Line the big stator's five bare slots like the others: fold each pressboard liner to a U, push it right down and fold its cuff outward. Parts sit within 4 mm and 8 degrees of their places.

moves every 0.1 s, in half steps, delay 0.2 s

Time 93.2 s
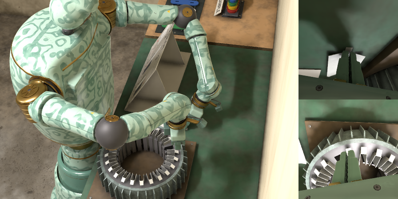C547 R508834502500600500501500400002e462752454 L515870555452586484488476404002e521780620

L524500499
L522500499
L522500497
L520500498
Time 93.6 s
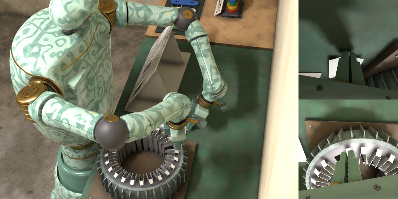C547 R508834502500600500501500400002e462752454 L520870554452586484488476404002e521781618

L512490499e498504502
L506476501500500498540
L491466504504500491540
L473464506509500475540
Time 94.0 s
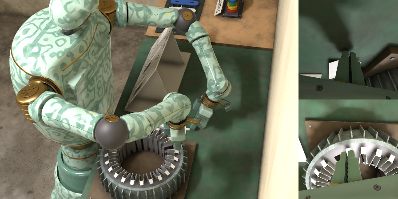C547 R508834502500600500501500400002e462752454 L523869554452587484488476404002e521782617

L465468510511500467540
L467472509511500465500
L475478510513500464500
L479480509513500464500
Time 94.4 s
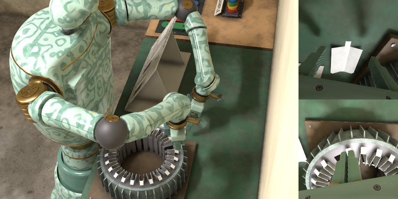C547 R508834502500600500501500400002e462752454 L518861556469595489485484403082e522772621

L483482506511500467500e502470481
L487484505510500471500e501486485
L493490504508500480500e501490485
hold
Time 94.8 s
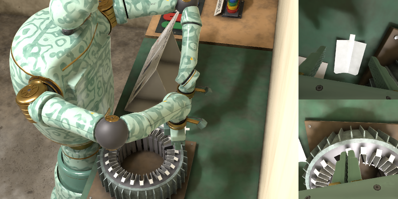C547 R508834502500600500501500400002e462752454 L514857557494600497482496402082e522762619

hold
hold
L466514493500490500500
L438528489500484500500
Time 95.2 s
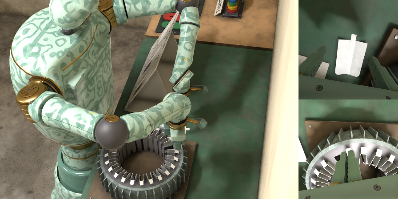C547 R508834502500600500501500400002e462752454 L514857557500600500482500402082e522761617

L449534491500488502500
L481534498
L496542501e500542498
L500544500500500500496e497552507
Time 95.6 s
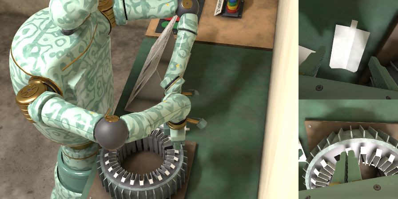C547 R508834502500600500501500400002e462752454 L506861556500600500489500401082e523764612

L500536500e497542505
L500522500
L498510500
L500502500
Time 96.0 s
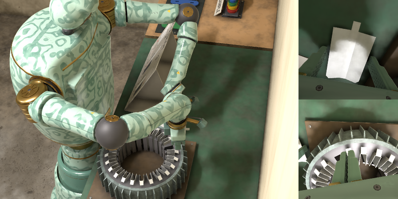C547 R508834502500600500501500400002e462752454 L505871556499600500490500401078e522773612

L500502500500500498492
hold
L500502502500500500496
hold
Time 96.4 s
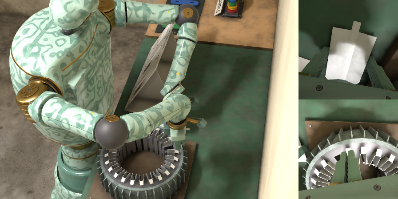C547 R508834502500600500501500400002e462752454 L505871556500600500490500401070e522774612

L500500502500500500493
L500494500
L500490500500500500492
L500480500
